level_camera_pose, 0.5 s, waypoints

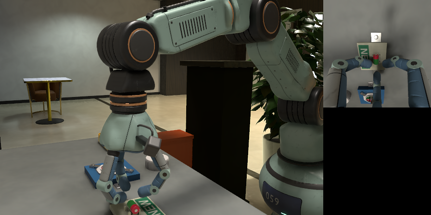R -53 232 438, 0 100 1, -100 0 4, 27, tips 0 -21 133, 19 11 133, -19 10 132. Camera 270, 0 17 98, 100 0 0
R487558360500600501400500504027t500500500i500500500m500500500

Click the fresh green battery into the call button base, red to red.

R487563360500600501400500504027
